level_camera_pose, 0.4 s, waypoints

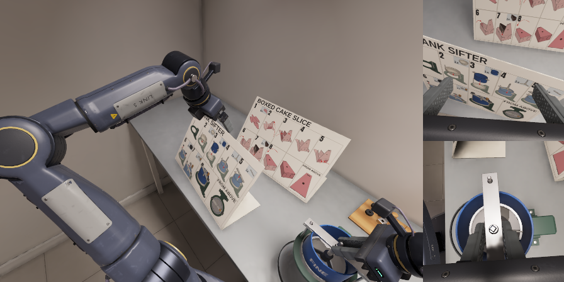R 311 496 174, -30 87 39, 80 1 60, 23. L 12 364 504, 35 87 35, 71 0 -71, 110. Base. Head 35 42. Camera 722, 0 67 74, 100 0 0
R578624294470587539580501560023 L503591376535587535571500429110 B500500500 E500500

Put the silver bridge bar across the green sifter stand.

R578625294470587539580500560000 L503591376535587536570501429110
